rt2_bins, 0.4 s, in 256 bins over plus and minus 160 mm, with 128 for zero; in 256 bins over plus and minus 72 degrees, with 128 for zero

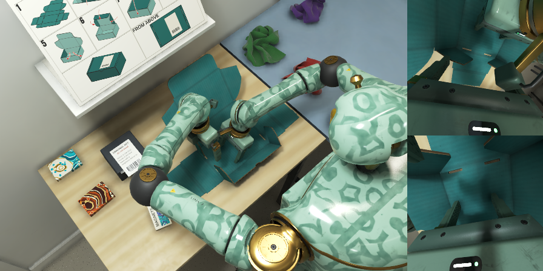R 428 26 17, 0 26 -96, 100 1 0, 70. L 465 104 101, -17 -2 -99, -98 -9 17, 110. Base. Camera 26 423 1253, 37 -27 -89, -63 -78 -3

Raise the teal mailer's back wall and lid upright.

0 128 128 128 128 128 128 92 98 127 124 128 128 130 0 128 128 128
